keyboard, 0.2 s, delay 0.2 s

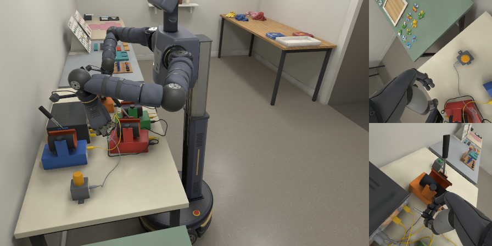R -469 746 1513, -4 96 -27, -40 23 89, 10, tips 16 33 124, 24 58 125, 6 59 124, -10 43 56, -22 42 51. L -302 578 908, 2 74 67, -39 -61 69, 29, tips 15 -25 124, 23 -68 126, 6 -69 125, -10 -40 66, -22 -39 59. Base. Camera 1711, 2 52 85, 100 -4 0

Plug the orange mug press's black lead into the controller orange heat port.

R> f20 s18 i4 e3 x10
